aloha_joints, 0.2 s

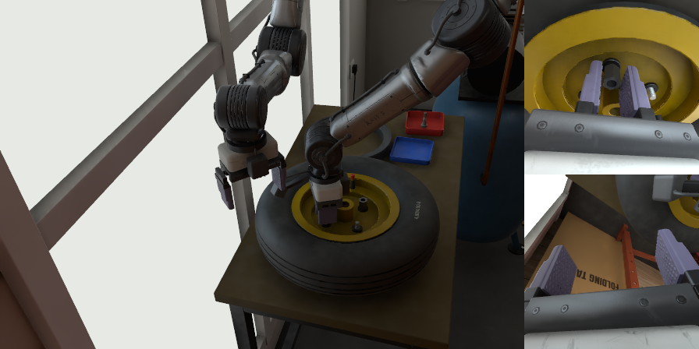R joints 21 4 -7 83 6 -103 -38, 522 -220 265, 0 0 -100, -70 71 0, 94. L joints 51 -14 -121 46 71 -52 -168, 390 -119 115, 0 0 -100, -91 -42 0, 24. Torso joints 657. Camera 1198 94 837, -74 -32 -59, -33 94 -10
[0.890, -0.243, -2.117, 0.809, 1.242, -0.901, -2.926, 0.25, 0.358, 0.070, -0.130, 1.448, 0.113, -1.795, -0.659, 1.00, 0.657]

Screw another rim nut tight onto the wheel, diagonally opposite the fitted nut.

[0.879, -0.240, -2.089, 0.802, 1.220, -0.913, -2.728, 0.25, 0.358, 0.070, -0.130, 1.448, 0.113, -1.795, -0.659, 1.00, 0.657]
